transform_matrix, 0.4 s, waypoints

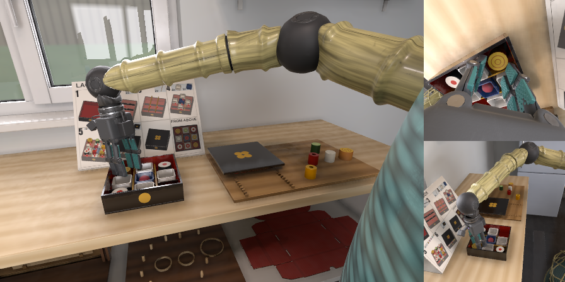R 657 413 53, -8 -10 -99, 80 -60 0, 42. Base. Camera 29 233 356, 93 -10 -36, -11 -99 -3
matrix: 0.594 0.801 -0.078 0.657 0.794 -0.599 -0.101 0.413 -0.128 -0.002 -0.992 0.053; gripper: 0.042
base: 0.000 0.000 0.000

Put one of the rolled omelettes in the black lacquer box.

matrix: 0.594 0.800 -0.078 0.657 0.794 -0.599 -0.100 0.413 -0.127 -0.003 -0.992 0.069
